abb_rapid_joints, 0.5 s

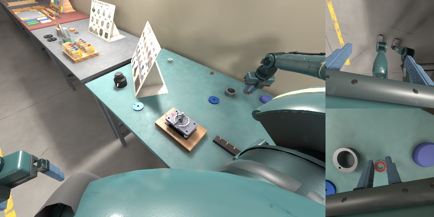R joints 79 89 -105 63 98 -53 12, 347 -722 51, 18 -16 -97, -62 -78 1, 24. L joints 103 58 -107 135 -89 81 -104, 318 200 154, -1 0 -100, 0 -100 0, 110. Torso joints 460. Base. Head -30 48. Camera 98 -40 526, 58 -33 -74, -50 -87 0
T_ROB_R: MoveAbsJ [79.1,88.9,-104.9,63.0,98.1,-53.3,12.2], vmax, fine, tool0;
T_ROB_R: g_MoveTo 24.5;
T_ROB_L: MoveAbsJ [102.6,58.1,-107.0,134.8,-89.3,81.1,-104.3], vmax, fine, tool0;
T_ROB_L: g_MoveTo 110.0;
Set_torso [460.4];
Set_base [0.0,0.0,0.0];
Set_head [-30.0,48.0];

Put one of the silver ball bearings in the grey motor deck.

T_ROB_R: MoveAbsJ [80.3,99.2,-97.6,93.5,86.4,-59.4,15.1], vmax, fine, tool0;
T_ROB_R: g_MoveTo 0.0;
Set_base [0.1,0.0,0.0];
